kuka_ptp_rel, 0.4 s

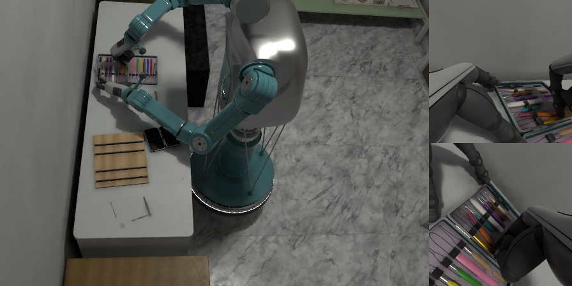R joints 67 35 -70 100 39 -84 57, 542 -168 201, -17 -9 -98, 98 0 -17, 0, tips 21 44 81, 18 46 124, 6 43 75. L joints 36 8 -38 83 38 -35 45, 574 -62 200, 4 -82 -57, -100 1 -8, 96, tips 15 12 123, 21 -106 124, 4 -106 125. Torso joints 256. Base. Camera 435 1192 1598, -15 -56 -82, -99 7 13

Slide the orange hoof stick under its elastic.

R: PTP_REL {A1 0.28, A2 -0.47, A3 0.11, A4 -1.18, A5 0.16, A6 0.35, A7 -0.62}
R: SET_index({index_x -0.7, index_y 0.6, index_z -0.3})
